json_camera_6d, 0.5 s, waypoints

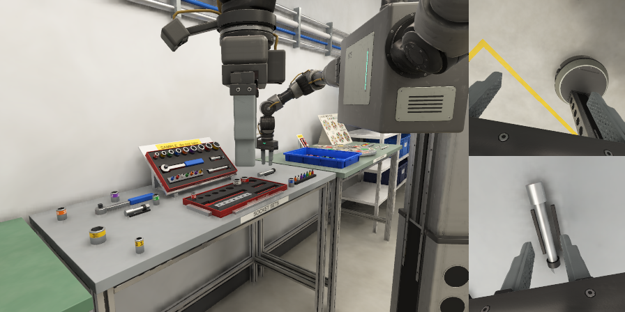R 173 36 1489, 2 98 18, -74 -11 67, 34. L 17 -12 355, 2 98 18, 9 -19 98, 110. Base. Camera 1255, -2 -98 -18
{"right": {"position": [0.173, 0.036, 1.489], "rotation": [-0.676, 0.149, -0.722, -0.737, -0.111, 0.667], "gripper": 0.034}, "left": {"position": [0.017, -0.012, 0.355], "rotation": [-0.996, 0.002, 0.091, 0.089, -0.185, 0.979], "gripper": 0.110}, "base": [0.000, 0.000, 0.000]}

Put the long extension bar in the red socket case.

{"right": {"position": [0.174, 0.079, 1.496], "rotation": [-0.676, 0.148, -0.722, -0.737, -0.111, 0.667], "gripper": 0.034}, "left": {"position": [0.017, -0.013, 0.356], "rotation": [-0.996, 0.003, 0.091, 0.089, -0.185, 0.979], "gripper": 0.110}, "base": [0.000, 0.000, 0.000]}
